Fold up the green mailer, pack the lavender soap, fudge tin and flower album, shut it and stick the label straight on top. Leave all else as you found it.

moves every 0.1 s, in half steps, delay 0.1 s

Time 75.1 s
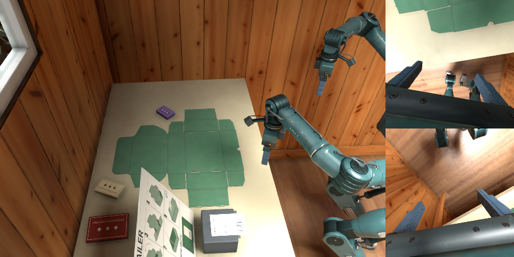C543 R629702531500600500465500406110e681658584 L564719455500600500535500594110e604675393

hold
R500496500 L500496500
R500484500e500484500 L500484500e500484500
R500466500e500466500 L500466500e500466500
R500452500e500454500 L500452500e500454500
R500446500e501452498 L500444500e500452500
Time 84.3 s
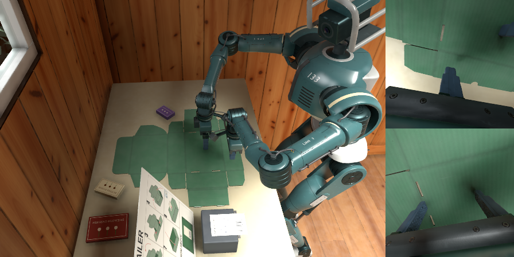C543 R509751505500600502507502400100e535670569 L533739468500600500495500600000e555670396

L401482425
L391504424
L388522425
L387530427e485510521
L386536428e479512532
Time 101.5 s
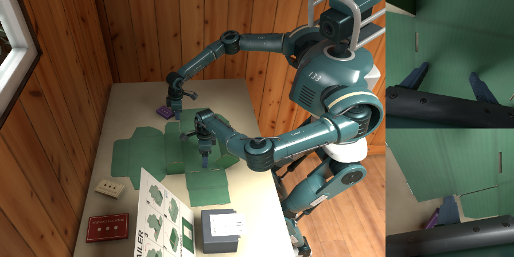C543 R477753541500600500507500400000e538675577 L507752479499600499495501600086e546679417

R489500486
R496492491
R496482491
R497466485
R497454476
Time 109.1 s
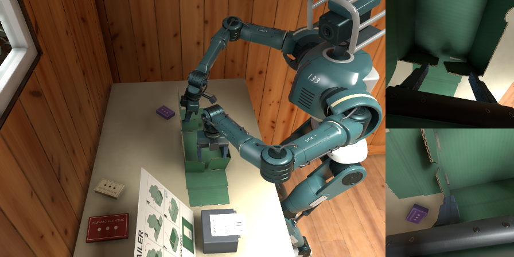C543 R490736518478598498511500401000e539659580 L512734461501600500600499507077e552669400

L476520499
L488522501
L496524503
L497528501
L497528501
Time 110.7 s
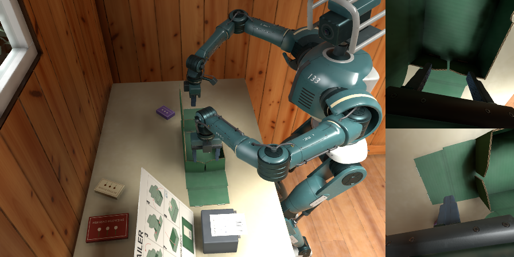C543 R498734544496600499508500400000e547659596 L508735461500600500600500507074e551670401

R507572600501500494500e530524542
R500574574
R499568547
R498556521
R497542505
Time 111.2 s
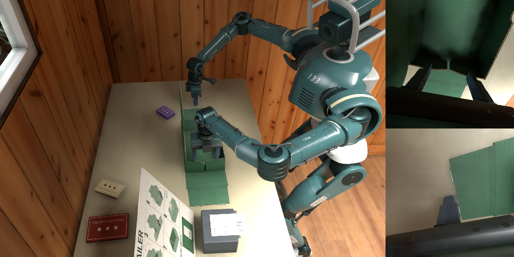C543 R500752564500600500508500400000e554667606 L508735461501600500600500507074e551670401

R498524499
R496514498
hold
hold
R500510487 L497528501500498500509
R500508478
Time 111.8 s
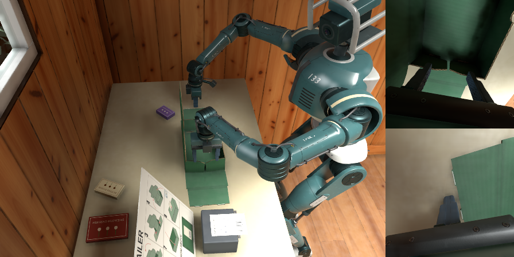C543 R500753564500600500508500400000e553667606 L508735461500600500600500507077e551670402

R501506476494500499500 L497530501
R500504482485500499500
R500498491468502501500
R498494490450502506500
R500490487431504507500
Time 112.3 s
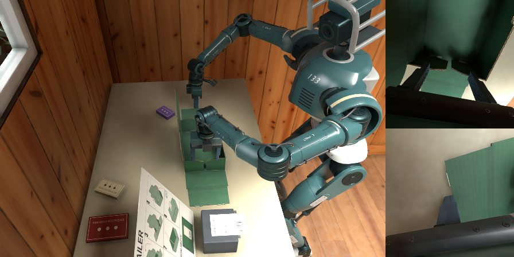C543 R501753562498598480507480402000e559670611 L508735462498600500600502508081e551670401

R498486481424504508500
R496488482440504507500e545546530
R496492482464502504500e533554515 L504532497
R498494479477502502500e529566506
R499498479481502502500e530576499
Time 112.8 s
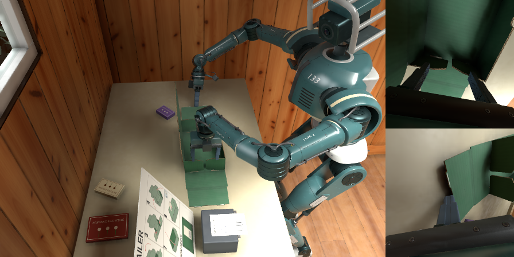C543 R501750560491580441506441420000e571683619 L508735462498600500600502508081e551670402

R500498478481502502500e530584490
R500500482481502502500e531586484
R498500486481502502500e530594473
R500496491482502500500e528590467
R502478483e518552478
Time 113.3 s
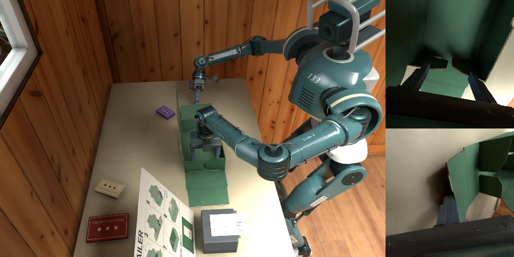C543 R501749557489569429506429430000e579705614 L508735462498600500600502508081e551670401

R501462467496502498500
R502456443
R502470438
R500508469
R498544490
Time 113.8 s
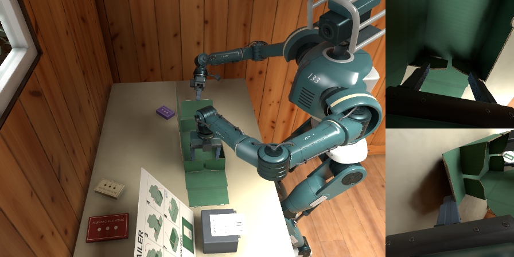C543 R502740548488569428505428430000e578706613 L508735462498600500600502508081e551670402

R496564498
R498554490
R499518479
R499478470
R499454462503500499500
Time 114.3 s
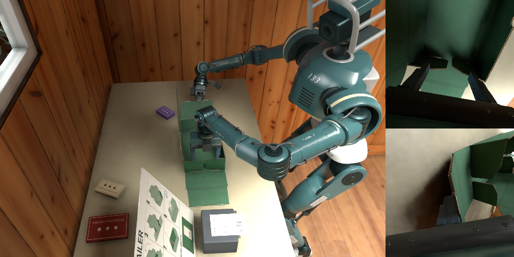C543 R502749544488568428505428431000e578710610 L508735462499600500600501508081e551670402

R501444458504500500540
R501446449508498497540
R503456441509496496540
R503466441507494495540
R503474445505494494540
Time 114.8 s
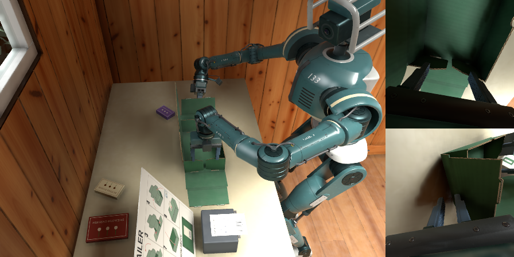C543 R503736533491572432506432427026e573707608 L508735462499600500600501508081e551670402

R500478455505494494536
R500480464505494494500
R499486470505494494500
R500492473505494494500
R498500477503494495500
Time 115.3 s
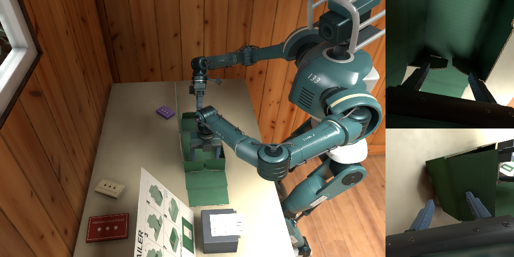C543 R504731522499576436506436424066e563706601 L508735462499600500600501508082e551670402

R499504484501496494500
R497510492499496493500
R497512496499496493500
hold
hold
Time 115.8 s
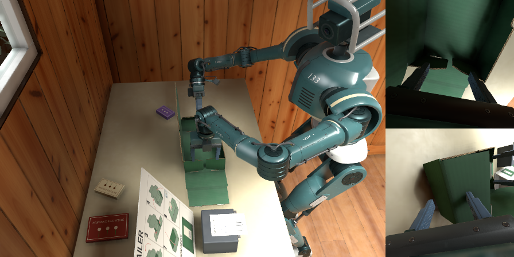C543 R504732521505576436506436424066e561706598 L508735462499600500600501508081e551670402

R497504496
R497508487503500499500
R498512477507500499497
R499520468524500501500
R501530467543500504489
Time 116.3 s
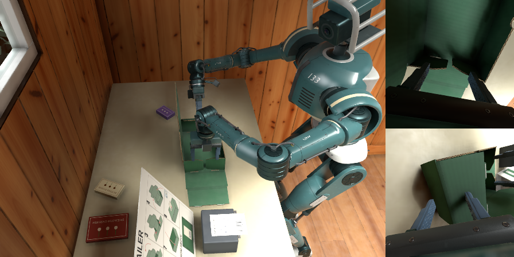C543 R504733518505579439506439421063e559706597 L508735462498600500600501508081e551670402

R499536475557502507500
R498538490563504512486
R495540504562506523500e470488458
R494542508554506534486
R489544512542504546500
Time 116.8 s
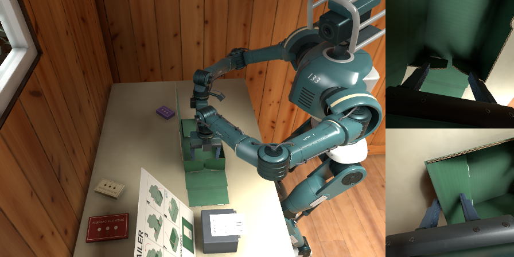C543 R504740516487599490507491401034e548700585 L508735462498600500600502508081e551670402

R486544513531500554493
R486536515524498555497
R486530513518498552494
R488536519515498537500
R490546524513498522500
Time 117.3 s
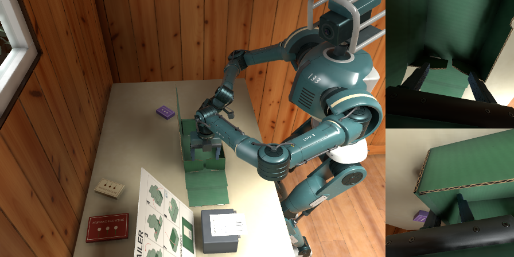C543 R501745518447585505508511401029e550702586 L508735462498600501600502508082e551670402

R492552525
R494552524512504499490
R495544522511506497490
R497542519511506497490
R497542519512506495490
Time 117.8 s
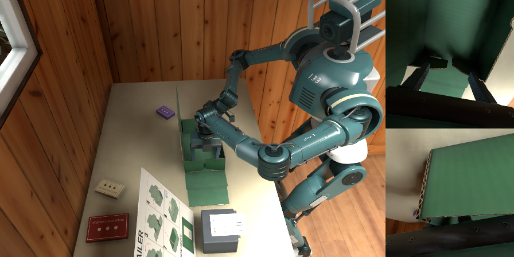C543 R501747519440580505509513401022e552703588 L508735462498600501600501508082e551670402

R496542516512504495490
R496542516511504497490
R497542514511504497505
R497544514
R496546512508504497506
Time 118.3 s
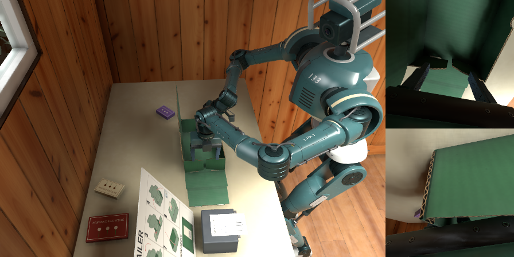C543 R501748520442581507509515401024e552703588 L508735462499600501600501508081e551670402

hold
hold
R494538508504502505500
R492534507502502505489 L503530495
R492520503488502505500 L503518495
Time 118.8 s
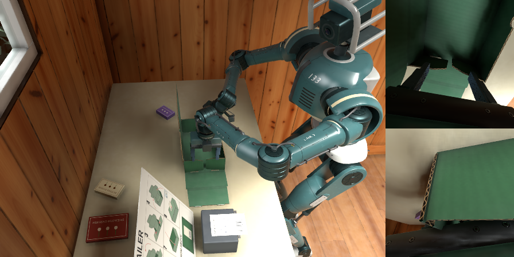C543 R501748520444582508509515402023e551703588 L508735462499600501600501508081e551670402

R493504501476502503483 L503502495499498497460
R492502503478502504500 L501478494499484497460
R492502503486502506500 L496456494498468499460
L492462494500444500460
R498508504 L488488489500422500460e500492500
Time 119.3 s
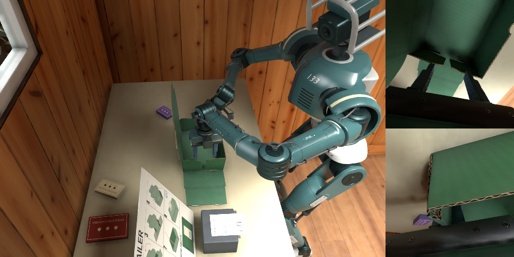C543 R501747519444583495507499400009e554703593 L507728461500600500595501530053e552667401

R501508512502502505497e512510506 L486504488501412498460e500496500
R506508523500506504497 L486506488500412500460e500498500
R517510545501510503497 L486506488500412500465e499502502
R525510560501514503497 L486504488500412500500e500504500
R533510575501516503500 L488504492500422500500e499504502
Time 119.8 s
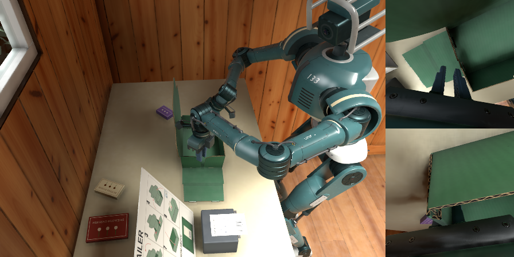C543 R503747525444582498502499400009e557704596 L504729458500600500552500586013e552667401

R536510584501520503500 L489506490500436500500e499502497
R535510581501520503500 L492516485501462503500e505504489
R529510571501516503500 L493530474501486507500
R522510554504512502500 L492554453503498513500
R515512537 L490574436503500517500
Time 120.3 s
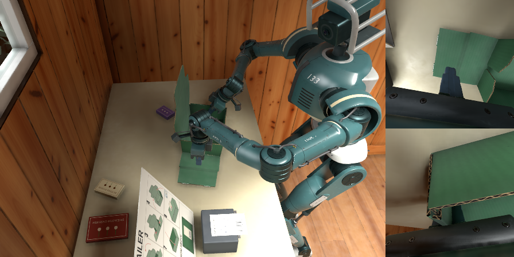C543 R512747543444583508485499401009e568701610 L501735451495600501515500599000e554670397

R508516520501502503500 L491582439503500515500
R503520511 L493578456503502513500
L495562479
R501520507504500502500 L498546495
L499524502
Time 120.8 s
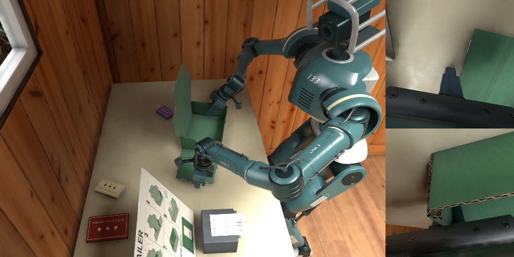C543 R513748545445583508484499401009e569700611 L500753442487599503516500599000e560678391

hold
hold
R501516503503500504515
R498514499
hold
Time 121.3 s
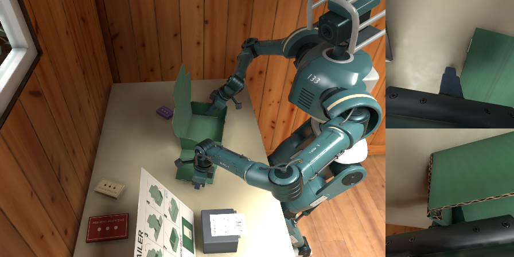C543 R513748545445583509484499401019e569700610 L500753442486599502516500599000e560678391

R497514501504498505503 L499510502500500500500
R499520506522502500500
R501526512536504496500
R501530507529504497500
R500532504513502500486
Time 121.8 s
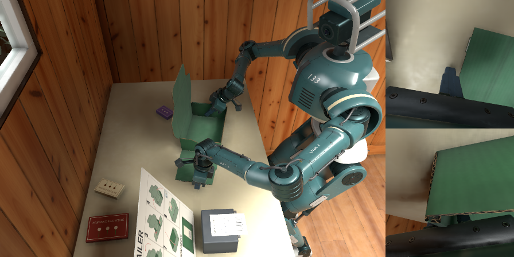C543 R513748546447582521483514402022e564702606 L500753442486599502516500599000e559678391

hold
hold
hold
hold
hold
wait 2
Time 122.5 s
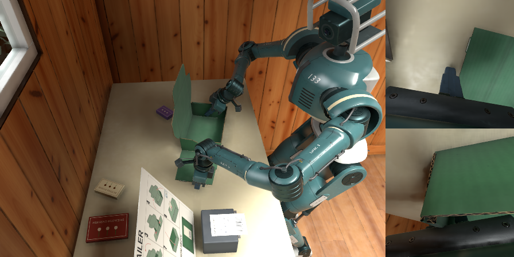C543 R513748545447582520483513402016e564702606 L500753442486599502516500599000e559678391

R500532509513502502510
R500536509513502502508
R500538509511502501509
hold
hold
hold
